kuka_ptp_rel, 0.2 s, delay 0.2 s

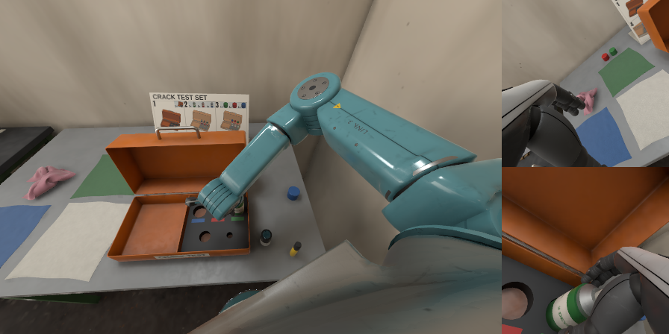R joints 95 15 -122 115 -124 94 -29, 403 -117 900, -1 -1 -100, 74 -68 0, 66, tips 15 6 125, 21 87 125, 4 87 125. L joints 60 85 -21 76 94 -88 -24, 426 583 1193, 0 0 -100, -97 26 0, 96, tips 15 12 123, 21 -106 124, 4 -106 125. Torso joints 352. Base. Head -26 49. Camera 124 -34 1405, 60 -29 -75, -43 -90 0

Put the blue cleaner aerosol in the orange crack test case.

R: PTP_REL {A1 2.89, A2 1.48, A3 2.17, A4 2.88, A5 2.54, A6 1.38, A7 -0.54}
R: GRIP(67.2)
